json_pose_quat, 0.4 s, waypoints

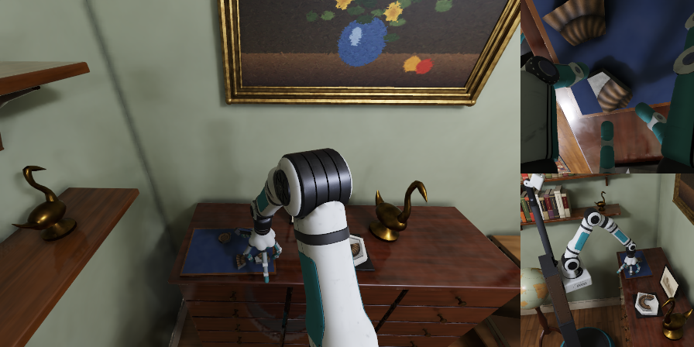R 533 -14 49, 0 0 -100, 13 -99 0, 76, tips 0 -46 147, 112 -36 130, 27 37 147, -27 37 147, -109 -35 133. Base. Camera 27 160 813, 78 -26 -56, -31 -95 0
{"arm": {"position": [0.533, -0.014, 0.049], "rotation": [0.000, 0.998, 0.065, -0.001], "gripper": 0.076, "thumb": [0.000, -0.046, 0.147], "index": [0.112, -0.036, 0.130], "middle": [0.027, 0.037, 0.147], "ring": [-0.027, 0.037, 0.147], "little": [-0.109, -0.035, 0.133]}, "base": [0.000, 0.000, 0.000]}

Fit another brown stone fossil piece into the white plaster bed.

{"arm": {"position": [0.534, -0.015, 0.038], "gripper": 0.074, "thumb": [0.000, -0.044, 0.147], "index": [0.113, -0.037, 0.129], "middle": [0.026, 0.036, 0.147], "ring": [-0.026, 0.036, 0.147], "little": [-0.112, -0.036, 0.129]}}
